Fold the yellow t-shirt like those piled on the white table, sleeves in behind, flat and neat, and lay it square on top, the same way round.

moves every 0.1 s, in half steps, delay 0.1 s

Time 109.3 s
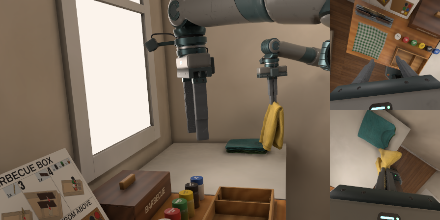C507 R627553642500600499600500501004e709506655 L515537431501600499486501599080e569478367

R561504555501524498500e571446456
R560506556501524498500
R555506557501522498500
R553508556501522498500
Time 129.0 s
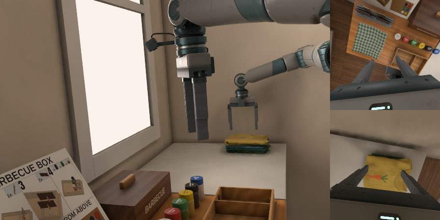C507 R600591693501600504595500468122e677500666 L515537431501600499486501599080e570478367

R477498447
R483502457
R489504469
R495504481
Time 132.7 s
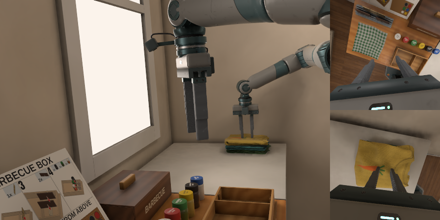C507 R602602681502600505595499468036e678500666 L515537431501600499486501599080e570478367

hold
R501504498
hold
hold
hold
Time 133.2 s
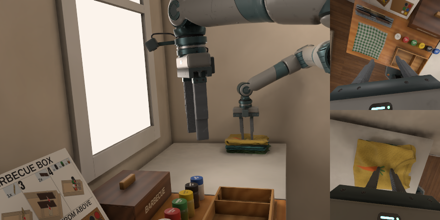C507 R602603681502600505595500468036e677500666 L515537431501600499486501599080e570478367

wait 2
R503492500
R503482500
R501466498
R501452498
R501438498497500500500
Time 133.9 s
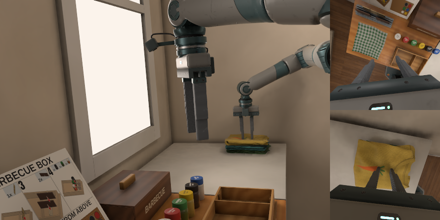C507 R602600681502600505595500468036e679499666 L515537431501600499486501599080e570478367

R503430500
R504424501496500502500
R503424502496500502500e517498498
R504424505494500501500e517504498
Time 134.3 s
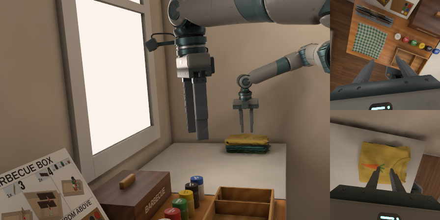C507 R602590682501600504595500468036e682498665 L515537431501600499486501599080e570478367

R504426508494500501500e512504497
R504430511494500501500
R503434510
R502446507497500500500
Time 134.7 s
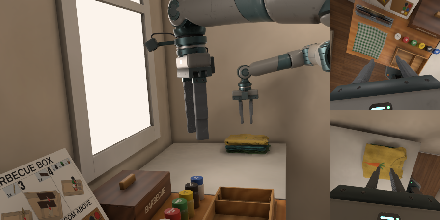C507 R602578683500600501595500468036e685498665 L515537431501600499486501599080e570477367

R502460504
hold
hold
hold
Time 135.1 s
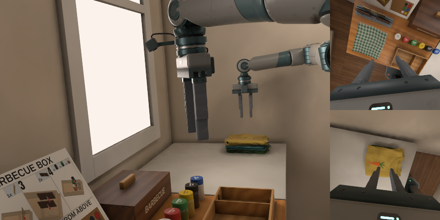C507 R602572684500600500595500468036e685498664 L515537431501600499486501599080e570477367

hold
R501492496500498500540
R500484490500498500540
R497470480500496500536
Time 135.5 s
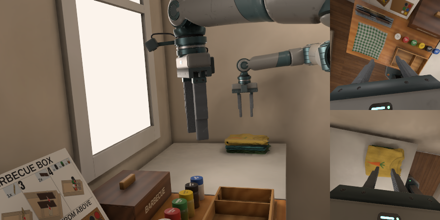C507 R602572684500600500595500469075e685498664 L515537431501600499486501599080e570477367

R493458470
R490448457502494501500
R489440449502494501500
R487440442499492502500
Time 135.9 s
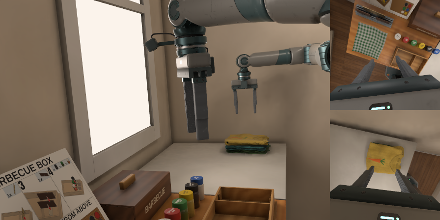C507 R601565679500600500596500471080e685497664 L515537431501600499486501599080e570477367

R486442436499492502500
R487446432500492500500
R486450429500492500500
R487454425500492500500
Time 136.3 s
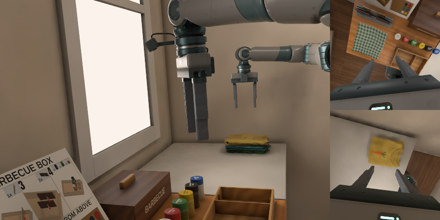C507 R598556669499600501597501475080e684497665 L515537431501600499486501599080e570477367

R487456422498494499500
R488460417498494499500
R488464417498494499500
R491470423500492500500
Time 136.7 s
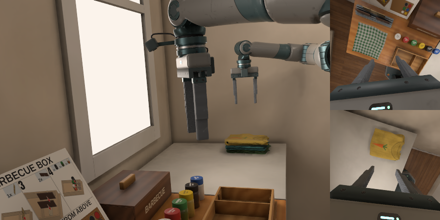C507 R596550656500600500598500479080e680497666 L515537431501600499486501599080e570477367

R492476431
R496484446
R496490462
R500494477497498500500
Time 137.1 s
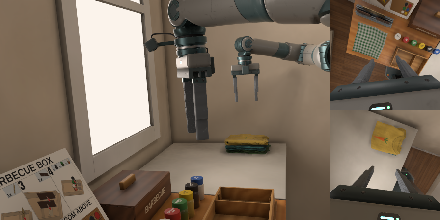C507 R595547647500600501598501481080e676497666 L515537431501600499486501599080e570477367

hold
hold
hold
hold
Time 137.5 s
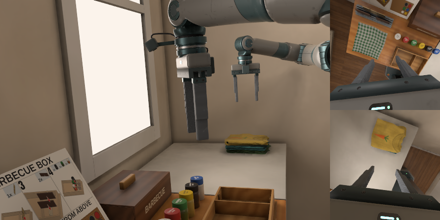C507 R595547646499600500598500482080e676497666 L515537431501600499486501599080e570477367

R501498498
hold
hold
hold
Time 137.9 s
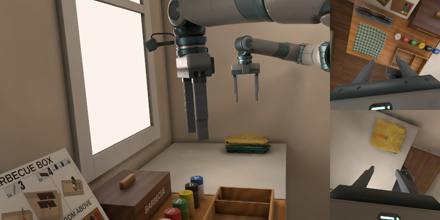C507 R595547646499600500598500482080e676497666 L515537431501600499486501599080e570477367

hold
hold
hold
hold
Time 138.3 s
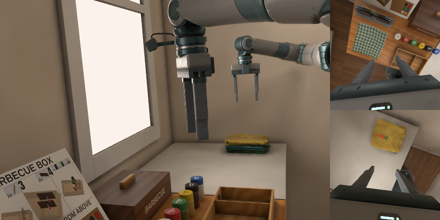C507 R595547646499600500598500482080e676497666 L515537431501600499486501599080e570477367

done
